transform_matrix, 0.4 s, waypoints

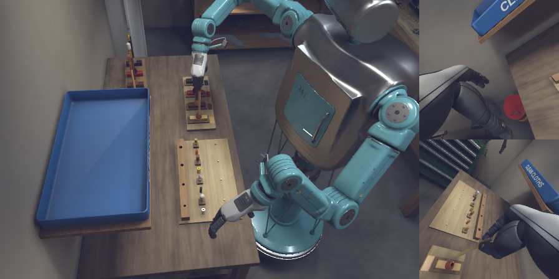R 371 -336 238, 0 0 -100, 63 78 0, 0, tips 15 34 124, 16 53 126, 6 45 63. L 537 247 292, 0 0 -100, -100 0 0, 96, tips 15 12 123, 21 -106 124, 4 -106 125. Base. Camera 782 552 1104, -30 -56 -77, -90 43 4
right matrix: -0.776 0.630 -0.004 0.371 0.630 0.776 0.000 -0.336 0.003 -0.002 -1.000 0.238; gripper: 0.000; thumb: 0.015 0.034 0.124; index: 0.016 0.053 0.126; middle: 0.006 0.045 0.063
left matrix: 0.000 -1.000 -0.003 0.537 -1.000 0.000 0.001 0.247 -0.001 0.003 -1.000 0.292; gripper: 0.096; thumb: 0.015 0.012 0.123; index: 0.021 -0.106 0.124; middle: 0.004 -0.106 0.125
base: 0.000 0.000 0.000

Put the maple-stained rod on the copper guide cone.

right matrix: -0.770 0.638 -0.004 0.371 0.638 0.770 -0.002 -0.340 0.002 -0.004 -1.000 0.238; thumb: 0.017 0.047 0.120; index: 0.018 0.040 0.121
left matrix: 0.001 -1.000 0.001 0.537 -1.000 -0.001 0.000 0.247 0.000 -0.001 -1.000 0.293
base: 0.001 0.001 0.000
